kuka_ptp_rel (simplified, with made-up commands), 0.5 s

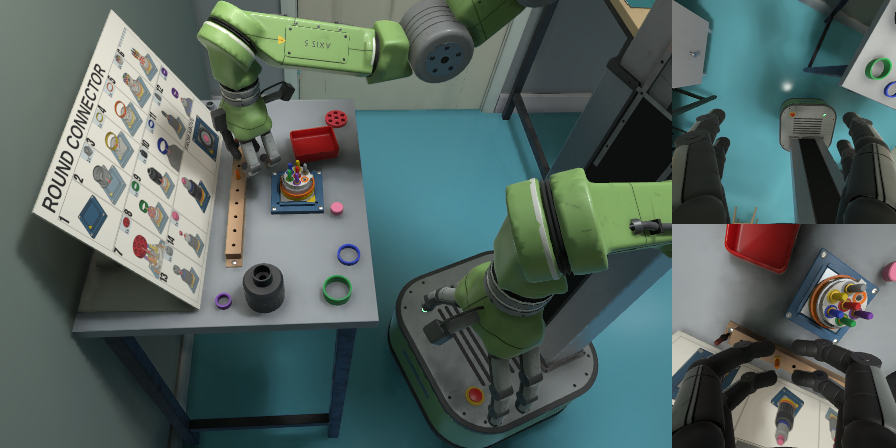R joints 11 11 22 72 131 133 20, 530 -284 60, -1 1 -100, -19 98 1, 15, tips 18 -16 130, 18 15 131, -18 15 130, -18 -15 130. L joints 1 -43 87 70 118 150 -152, 405 201 176, 0 0 -100, 0 -100 0, 126, tips 18 74 147, 18 -74 147, -18 -74 147, -18 74 147. Torso joints 752. Base. Camera 667 343 749, -26 -52 -81, -92 40 4

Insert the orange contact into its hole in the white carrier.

R: PTP_REL {A1 0.48, A2 3.87, A3 -5.06, A4 -4.34, A5 5.08, A6 -8.71, A7 4.33}
R: GRIP(13.6)
R: SET_thumb({thumb_x 0.0, thumb_y 0.9, thumb_z 0.0})
L: PTP_REL {A1 -0.05, A2 0.14, A3 -0.04, A4 -0.12, A5 -0.02, A6 0.00, A7 0.05}
